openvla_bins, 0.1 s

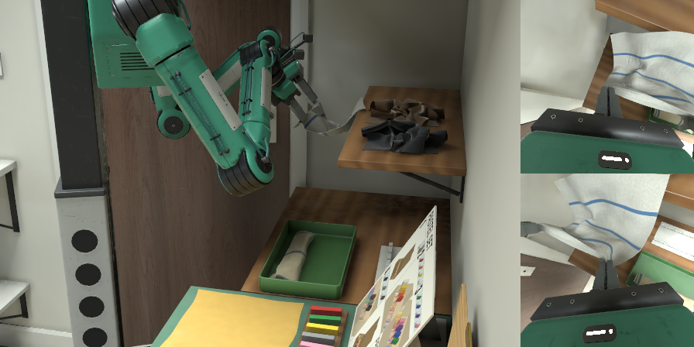R 109 -156 1871, 56 66 50, 38 32 -87, 2. L 152 -224 2040, 61 75 24, -6 35 -94, 2. Base. Camera 1629, -1 -94 -35

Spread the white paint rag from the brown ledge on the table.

125 131 130 128 129 130 0 125 131 130 128 127 129 0 128 128 128
